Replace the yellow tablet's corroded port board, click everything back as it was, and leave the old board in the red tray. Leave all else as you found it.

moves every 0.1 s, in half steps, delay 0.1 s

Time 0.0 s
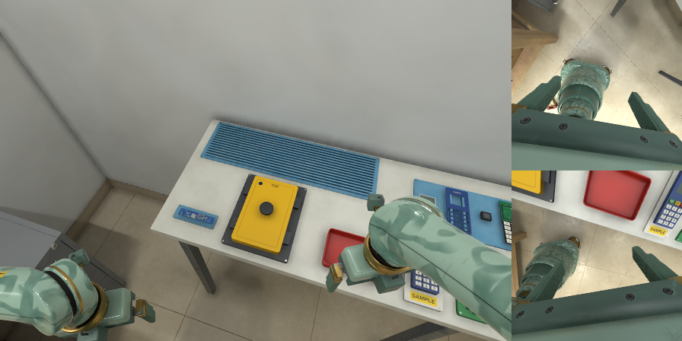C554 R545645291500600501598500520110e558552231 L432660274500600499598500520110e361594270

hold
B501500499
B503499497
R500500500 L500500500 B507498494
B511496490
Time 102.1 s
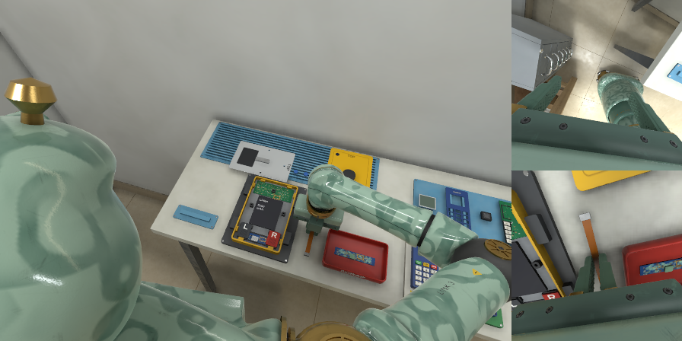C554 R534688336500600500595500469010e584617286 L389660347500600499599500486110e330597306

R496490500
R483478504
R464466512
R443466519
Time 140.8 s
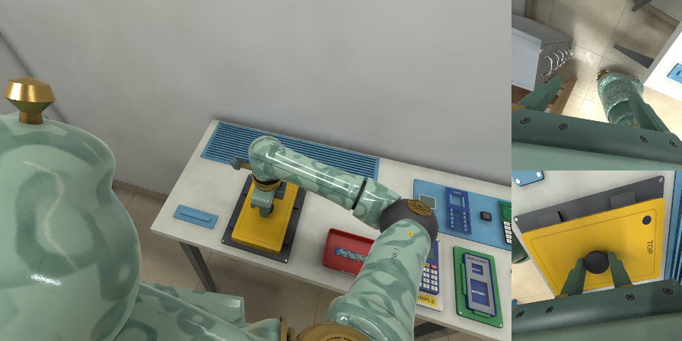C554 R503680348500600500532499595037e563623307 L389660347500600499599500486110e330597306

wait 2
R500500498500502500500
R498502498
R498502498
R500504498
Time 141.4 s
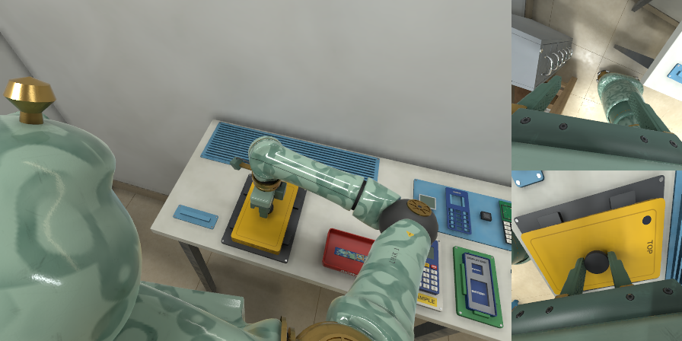C554 R503680348500600500532500595037e563623307 L389660347500600499599500486110e330597306

R500504498
R500504498
R500502500
hold
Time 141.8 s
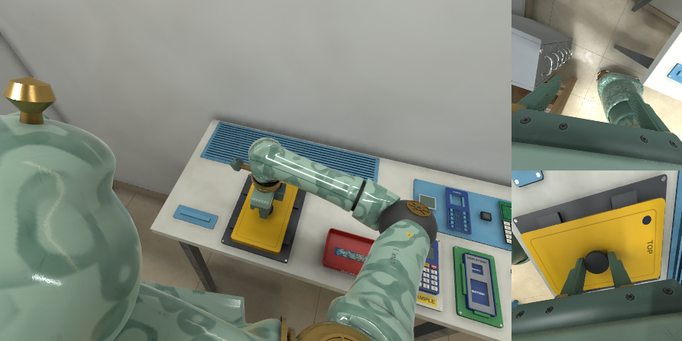C554 R503681348500600500532500595037e563624307 L389660347500600499599500486110e330597306

hold
R500508498
R500514498
R500522498
R500526498
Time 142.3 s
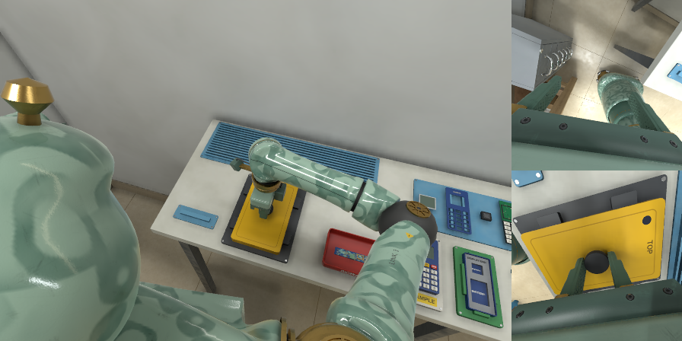C554 R503681348500600500532500595037e563624307 L389660347500600499599500486110e330597306

R500526498
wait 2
R500514498
R500504498500500500519
R498500498
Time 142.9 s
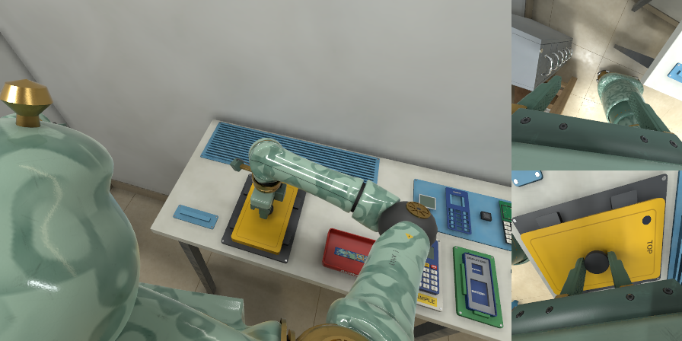C554 R503681348500600500532500595037e563624307 L389660347500600499599500486110e330597306

hold
hold
R500496500
R502482500
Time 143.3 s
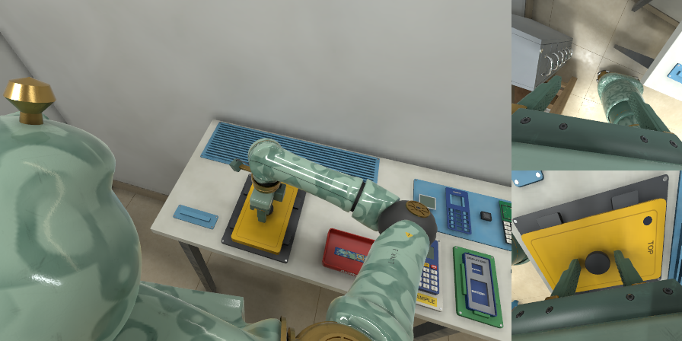C554 R503681348500600500532500595056e563624307 L389660347500600499599500486110e330597306

R500462500500500500540
R497438494500500500540
R494422483500500500540
R492412469500500500518
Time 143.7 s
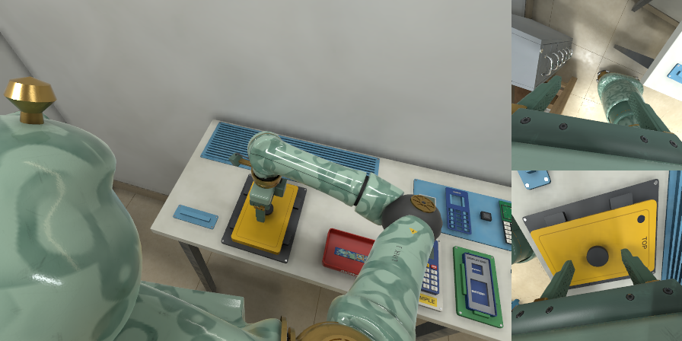C554 R503674347500600500532500595092e564619308 L389660347500600499599500486110e330597306

R487410456
R484426452
R485448454
R491472471
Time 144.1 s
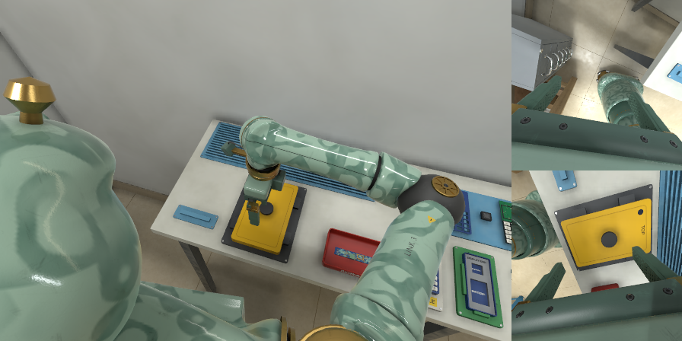C554 R500656339500600501532499595110e566606310 L389660347500600499599500486110e330597306

R495490487498500500500
hold
R500500500
hold
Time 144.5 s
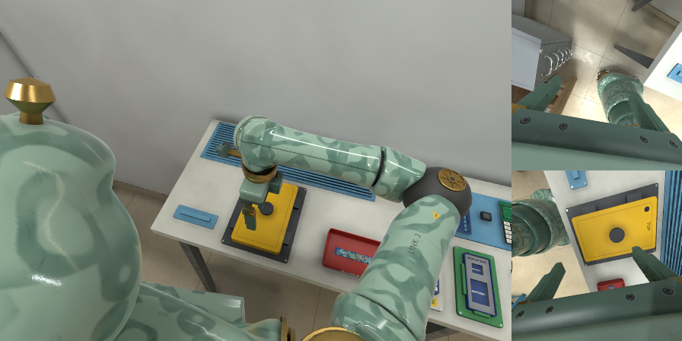C554 R499652336500600500532500595110e566603310 L389660347500600499599500486110e330597306

hold
hold
hold
hold
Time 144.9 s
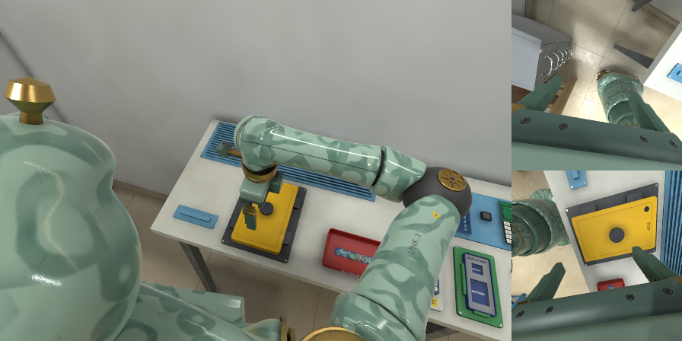C554 R499652336500600500532500595110e566603310 L389660347500600499599500486110e330597306

hold
hold
hold
hold
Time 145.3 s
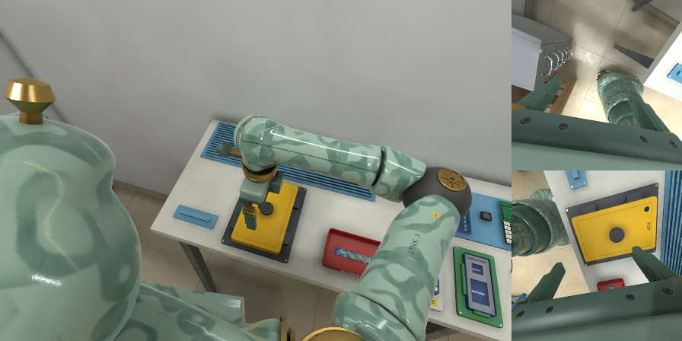C554 R499652336500600500532500595110e566603310 L389660347500600499599500486110e330597306

done
